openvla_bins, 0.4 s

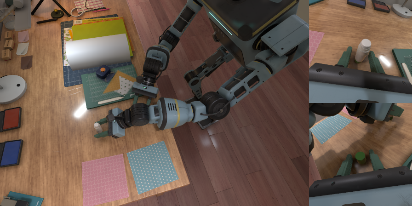R -68 34 883, -28 96 4, -95 -29 13, 46. L -238 112 818, -87 33 36, -12 -86 49, 46. Camera 797, 3 -51 -86

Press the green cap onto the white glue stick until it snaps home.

128 128 128 128 128 129 40 128 128 128 128 128 128 41
